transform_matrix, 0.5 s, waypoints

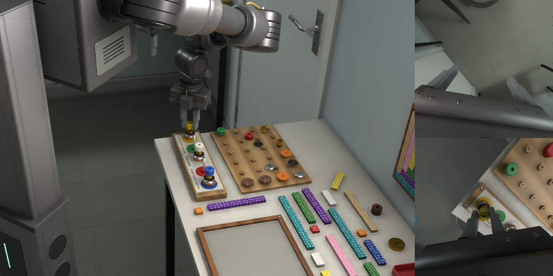R 445 -136 75, 0 0 -100, 16 -99 0, 25. L 633 172 170, 0 0 -100, 0 100 0, 110. Camera -801 -832 1010, 73 37 -57, 48 -88 3
right matrix: 0.987 0.161 -0.001 0.445 0.161 -0.987 0.001 -0.136 -0.001 -0.002 -1.000 0.075; gripper: 0.025
left matrix: -1.000 0.000 0.000 0.633 0.000 1.000 0.000 0.172 0.000 0.000 -1.000 0.170; gripper: 0.110

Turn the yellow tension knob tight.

right matrix: 0.545 -0.838 0.001 0.446 -0.838 -0.545 0.002 -0.137 -0.001 -0.002 -1.000 0.076; gripper: 0.000
left matrix: -1.000 -0.002 0.000 0.633 -0.002 1.000 0.000 0.172 0.000 0.000 -1.000 0.170
